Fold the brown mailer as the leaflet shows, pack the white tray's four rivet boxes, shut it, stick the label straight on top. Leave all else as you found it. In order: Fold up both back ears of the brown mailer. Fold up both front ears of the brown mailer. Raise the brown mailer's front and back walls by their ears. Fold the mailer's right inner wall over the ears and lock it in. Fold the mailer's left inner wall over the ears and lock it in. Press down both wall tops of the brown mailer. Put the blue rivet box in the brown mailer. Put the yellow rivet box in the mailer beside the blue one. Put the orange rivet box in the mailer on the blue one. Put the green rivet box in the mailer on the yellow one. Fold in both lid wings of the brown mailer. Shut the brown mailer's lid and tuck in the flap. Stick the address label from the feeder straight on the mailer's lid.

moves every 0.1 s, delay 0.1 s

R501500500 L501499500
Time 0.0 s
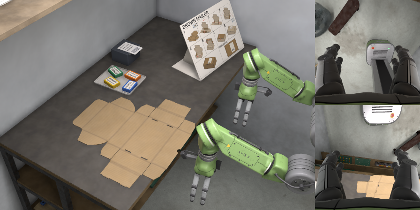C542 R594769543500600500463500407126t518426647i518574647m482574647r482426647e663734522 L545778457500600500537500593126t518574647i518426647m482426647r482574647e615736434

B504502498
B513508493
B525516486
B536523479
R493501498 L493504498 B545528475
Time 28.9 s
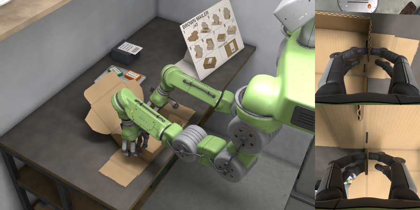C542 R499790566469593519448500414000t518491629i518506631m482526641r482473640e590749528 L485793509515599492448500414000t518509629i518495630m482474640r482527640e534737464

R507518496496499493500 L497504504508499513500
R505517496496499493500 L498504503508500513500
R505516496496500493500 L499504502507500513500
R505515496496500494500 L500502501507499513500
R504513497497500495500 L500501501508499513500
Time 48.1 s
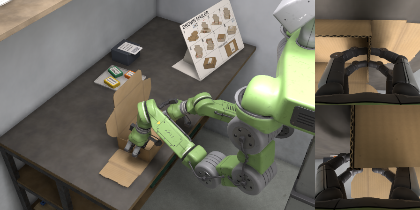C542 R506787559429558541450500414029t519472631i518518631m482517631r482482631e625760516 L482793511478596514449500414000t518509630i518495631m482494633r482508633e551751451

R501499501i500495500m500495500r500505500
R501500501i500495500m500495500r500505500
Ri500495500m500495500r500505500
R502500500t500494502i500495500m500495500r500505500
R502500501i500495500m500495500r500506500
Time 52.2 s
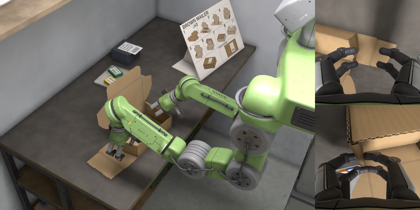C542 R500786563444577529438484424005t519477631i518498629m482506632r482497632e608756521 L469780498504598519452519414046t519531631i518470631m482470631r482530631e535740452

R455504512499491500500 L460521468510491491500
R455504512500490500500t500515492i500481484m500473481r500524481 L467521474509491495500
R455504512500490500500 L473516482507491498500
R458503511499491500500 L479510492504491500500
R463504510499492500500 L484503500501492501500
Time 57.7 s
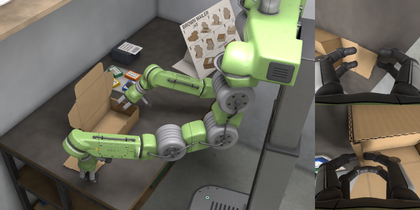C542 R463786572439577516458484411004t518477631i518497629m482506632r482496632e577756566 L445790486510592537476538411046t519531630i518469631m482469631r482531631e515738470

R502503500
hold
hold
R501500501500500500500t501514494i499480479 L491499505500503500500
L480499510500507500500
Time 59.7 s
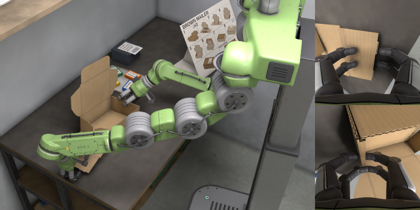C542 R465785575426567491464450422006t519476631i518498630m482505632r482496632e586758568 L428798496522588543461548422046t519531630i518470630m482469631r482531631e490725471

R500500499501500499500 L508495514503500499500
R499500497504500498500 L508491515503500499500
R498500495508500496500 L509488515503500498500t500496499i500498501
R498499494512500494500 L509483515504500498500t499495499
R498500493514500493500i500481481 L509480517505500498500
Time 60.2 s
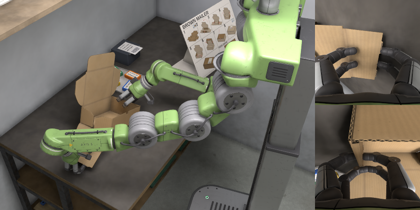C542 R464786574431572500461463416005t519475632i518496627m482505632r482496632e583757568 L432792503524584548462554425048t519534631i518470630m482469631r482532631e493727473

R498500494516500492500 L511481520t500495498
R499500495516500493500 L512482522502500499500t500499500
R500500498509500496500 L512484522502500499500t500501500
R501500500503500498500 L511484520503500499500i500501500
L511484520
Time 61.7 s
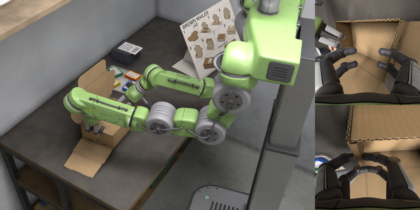C542 R464786572439577515458485411004t518476632i518496627m482505632r482496632e577756566 L449776537524584548462554425045t518531630i518469631m482469631r482531631e508728487

L504507505
Ri500482483 L494497485
L484488465t501501501
L478486454
L476490451
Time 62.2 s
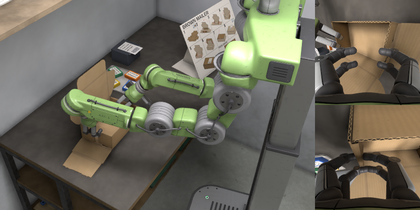C542 R464786572439577515458485411004t518476632i518496628m482505632r482496632e577756566 L444774527523585547462553424046t519531631i518469631m482469631r482531631e505726484

L476495450
L477498451
L478500452498500501500
L479500456496500502500t499499499
L488500473
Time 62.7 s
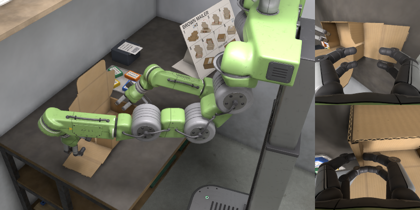C542 R464786572439577515458485411004t518476632i518496628m482505632r482496632e577756566 L431774501523586546461551424046t519531631i518469631m482469631r482531631e494718473

L497499491
hold
R501500501i500482484
hold
hold
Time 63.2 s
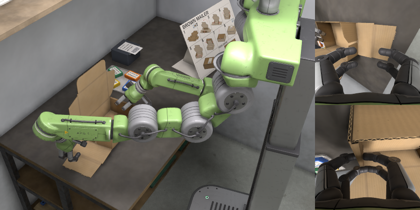C542 R463786572439577515458485411004t518476632i518496628m482505632r482496632e577756566 L430774498523586545461550423045t518531630i518469631m482469631r482531631e493718472

hold
L502499502
hold
hold
hold
R501500501497500502500 L499509497498500501500
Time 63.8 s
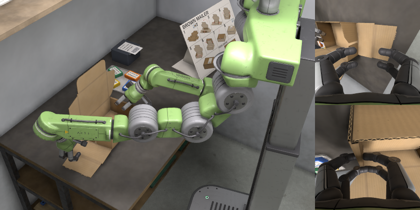C542 R463786572439577515458485411004t518476632i518496628m482505632r482496632e577756566 L430774499523586545461550423045t518531630i518469631m482469631r482531631e493718472

R502500502494500503500 L497519493496500502500
R502500503493500503500 L497525491495500502500
R502500503494500503500t500516491i499483484 L496525491495500503500
R502500502494500503500 L496522493496500503500
R502500502494500503500 L498517495496499502500
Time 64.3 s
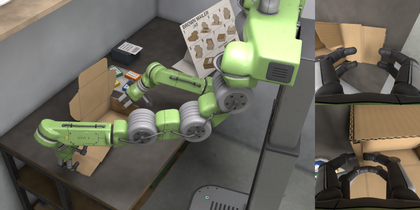C542 R464786573434575507459473413005t518476632i518497628m482505632r482496632e580757567 L427786494520590538459543420045t518531630i518469631m482469631r482531631e492724472

R502500502496500502500 L500509497
L501503499499500501500
Ri499483485
hold
R501500500499500500500 L500499501
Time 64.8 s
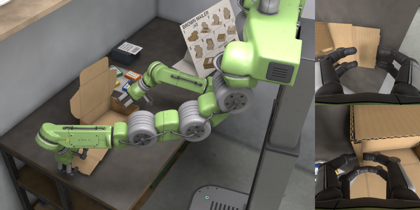C542 R464786573433574505460470414005t518476632i518497628m482505632r482496632e581757567 L427789493518591536459541418045t518531630i518469631m482469631r482531631e492725472

R501500501497500501500 L497505501503501501500
R502500502495500502500 L493512502507502501500
R502500502495501503500 L495515501508502501500
R501500501495501503500i499483485 L499513500507501501500
R501500501496500502500i499483485 L502511501506500500500
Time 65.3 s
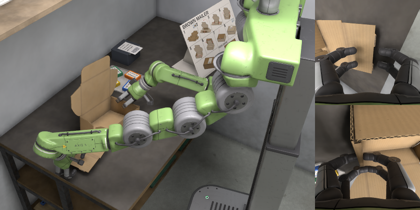C542 R464786573431572501460464416005t518476632i518497628m482505632r482496632e583757568 L424794494519588544457548424045t518531630i518469631m482469631r482531631e488723470

Ri499483485 L502508501
Ri499483485 L502504500501500501500
R501500501499500500500i498483485
Ri498483485
Ri498483485 L502500501t501501501
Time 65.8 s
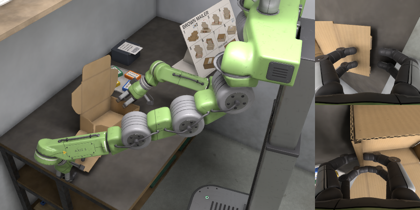C542 R464786574430572499461461417005t518476632i518497628m482505632r482496632e583757568 L424797494519586548456551426045t518530630i518469631m482469631r482531631e487723469

Ri498483485 L502500502t501502501
Ri498483485 L505500505501500499500
Ri498483485 L507500509502500499500
Ri498483485 L509500512503500499500
Ri498483485 L509500513503500498500
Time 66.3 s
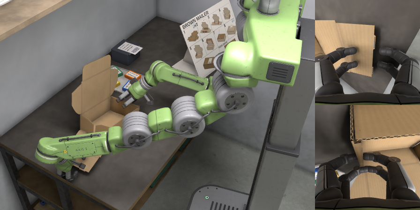C542 R464786574430572499461461417005t518476632i518497628m482505632r482496632e583758568 L425797497519585549456552427046t519532631i518469631m482469631r482531631e489725470

Ri498483485 L509499512503500497500
R501500500i498483485 L508497512502500497500
R500500499502500499500i498483485 L508493513501500497500i500499500
R500500497506500497500i498483485 L508487513500500497500t499499500r500497499e504503506
R499499496509499496500i498483486 L508482515
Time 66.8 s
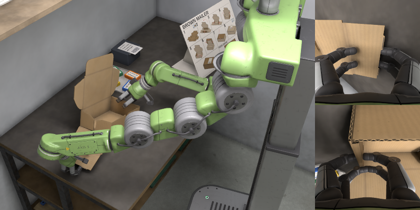C542 R464786574431573501460464416005t518476632i518496628m482505632r482496632e583757568 L428795502523583551459555428047t519533631i518470630m482469631r482534631e489725472

R499498495511499495500i498483486 L510480517499500498500t499497500r500496499
R498498495511500494500i498484486 L515481520500499497500t500498500i500500501m500501500
R498499495511500494500t501518489i498484487 L518482522501499497500t500496499i500504500m500505499r500494499
R499499496511500495500i497485488 L518484522501499498500t501494498i500507499m500508498r500491498
R499498497509500496500t500520488i497486491 L514484521501500498500t500492497i500508498m500510497r500489497
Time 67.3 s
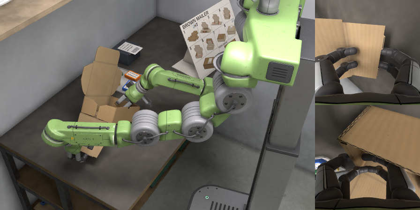C542 R464787572440578517458486410008t519472634i518496625m482505632r482496632e577756566 L435785512526582552463558427045t518533632i518472629m482472629r482532631e496727476

R499498498505500498500i497486492 L512484521501500499500i500506499m500506499
Ri497487494 L512483522t500495498i500503500m500502501r500493498
Rt501521487i497487493 L513484523499500500500t500503500i500493502m500492503r500504501
Ri497486490 L513486524498501501500t500505501i500491502m500491502r500507502
Rt501517489i497484487 L514489525498501501500
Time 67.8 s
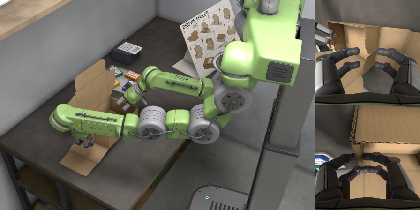C542 R463786572441578520457491410005t518476632i518497629m482505632r482496632e575755565 L441778522526582551463557427037t518528630i518474629m482474630r482526629e501727480

R501500500t500516490i497484487 L514492525
Ri497483487 L513495525498500500500
Ri497484487 L512498523498500501500
Rt498516491i497483487 L511501520498500501500
Ri497483486 L510505517498500501500
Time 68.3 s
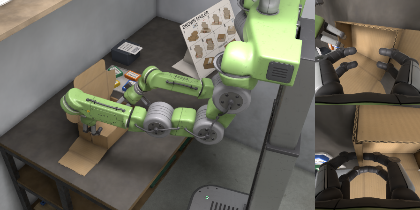C542 R463786572441578520457491410005t520476631i518497629m482505632r482496632e575755565 L448775536524584548462554425046t518531630i518469630m482469630r482530631e507728487

Ri497483486 L507508512
Ri497484487 L504507505
Ri497484486 L494497485
Ri497484486 L484487466
Ri497484486 L478485454
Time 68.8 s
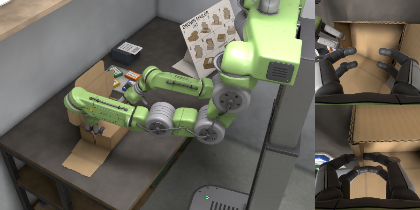C542 R463787572441578520457491410005t517476631i518497629m482505632r482496632e575755565 L447776535524585547461553424046t518531630i518469630m482469630r482530631e508729488

Ri497484486 L477491451
Ri497484486 L476495450
Ri497484486 L476498450
Ri497484486e498499500 L477500451498500501500e478491480
Ri497484486 L479500457496500502500
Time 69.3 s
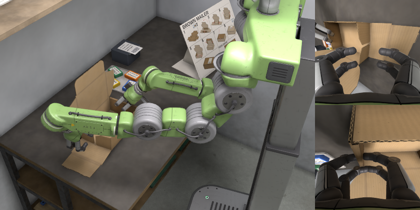C542 R463787572441578520457491410005t517476631i518497629m482505632r482496632e575755565 L433773508524585547461553425046t518531630i518469630m482469630r482530631e497721477

Ri497484486 L488499474
Ri496484486 L497499491
Ri496484486
Ri496484486
Ri496484486
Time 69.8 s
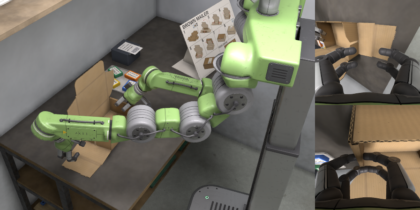C542 R463787572441578520457491410005t517476631i518497629m482505632r482496632e575755565 L429774498523586545461550423046t518531630i518469630m482469630r482530631e492719472

Ri496484486
R501499501497500501500i496484486 L500502498502498500500
R502499503492500504500i496484486 L498508493504495499500
R503499504489500506500t502515491i495486488m500475482r500523482 L496514489507492497500
R503499504488500506500i495485488 L495518486509489497500
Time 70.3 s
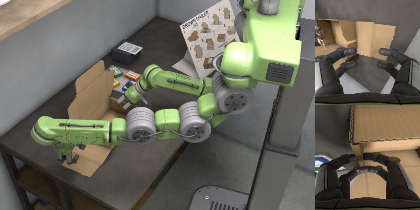C542 R464786572437577513458481411005t517476631i518497629m482505632r482496632e578756567 L427777496522583551467555424046t518531630i518469630m482469630r482530631e491720469

R503499504487500506500t501516491i495483486m500474480r500525480 L495524488509489497500
R503499505487500506500i495483485 L497529493508490498500
R503499505487500506500t499515492i495483485 L499529498506492499500
R503499505488500506500i495482484 L501525501503495499500
R503499504490500505500i495482484 L502516501501497500500
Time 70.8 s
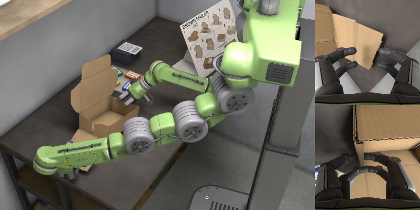C542 R464786574429571498461459418004t518477631i518498629m482505632r482496632e583757568 L425790493517575564481566427046t518531630i518469630m482469630r482530631e489724464

Ri495482484 L502506501
Ri495482484 L502501501500499501500
Ri495482484
Ri495482484
Ri495482484
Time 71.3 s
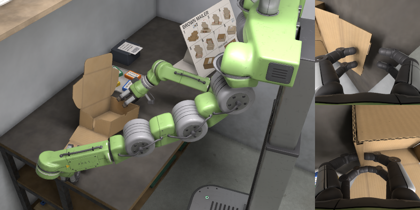C542 R465786574427568493463452420004t518477631i518498629m482505632r482496632e586758568 L425793493515575565483567428046t518531630i518469630m482469630r482530631e490726463

Ri495481484
R502499502i495481483
Ri495481483
Ri495481483
Ri495481483
Ri495481483
Ri495481483 L503498502
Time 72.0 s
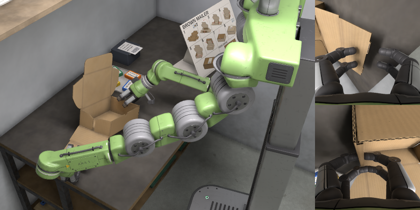C542 R465786575427568493463453420004t518477631i518498629m482505632r482496632e586758568 L425793493515575565483567428046t518531630i518469630m482469630r482530631e490726463

Ri495481483 L506498507
R501499501i495481483 L509498514
Ri495481483 L511498517500501500500
Ri495481482 L511498517500502499500
R501499500501500499500i495481482 L510497515500504500500
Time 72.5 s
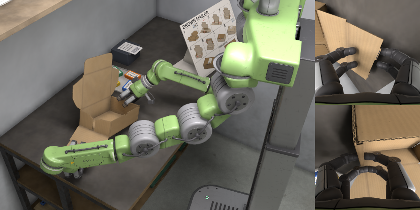C542 R465786575427568493463453420004t518477631i518498629m482505632r482496632e585758568 L428793499516575565482567427046t518531630i518469630m482469630r482530631e494730466

R500499499504500498500i495481482 L508495513499505500500
R499500497508500496500i495481482 L506494511498505501500
R499500496512500494500i495481482 L505494509498506501500
R500500496514500493500i495481482 L504493507497507501500
R499501496515500493500i495481483 L504492507496508501500
